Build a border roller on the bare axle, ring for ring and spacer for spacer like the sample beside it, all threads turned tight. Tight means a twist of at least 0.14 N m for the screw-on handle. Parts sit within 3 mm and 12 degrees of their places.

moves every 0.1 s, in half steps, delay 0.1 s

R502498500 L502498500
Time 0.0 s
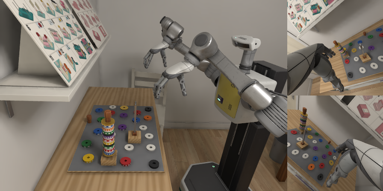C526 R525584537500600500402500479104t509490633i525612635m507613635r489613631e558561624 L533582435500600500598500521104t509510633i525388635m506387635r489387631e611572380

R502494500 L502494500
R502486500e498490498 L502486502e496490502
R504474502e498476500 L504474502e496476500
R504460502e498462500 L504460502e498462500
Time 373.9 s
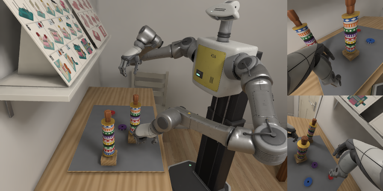C526 R487588510500600500416500446049t513518634i525584635m507583636r490543571e491588595 L510647437512594532597496476039t513487628i516411630m507453580r489456571e607594373

hold
hold
hold
hold
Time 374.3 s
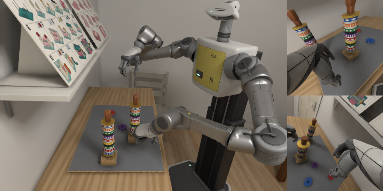C526 R487588510500600500416500446049t513518634i525584635m507583636r490543571e491588595 L510647437512594532597496476039t513487628i516411630m507453580r489456571e607594373

hold
hold
hold
hold
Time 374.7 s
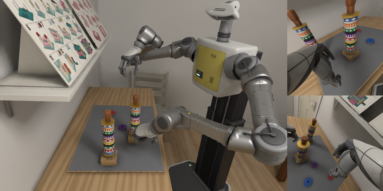C526 R487588510500600500416500446049t513518634i525584635m507583636r490543571e491588595 L510647437512594532597496476039t513487628i516411630m507453580r489456571e607594373

done
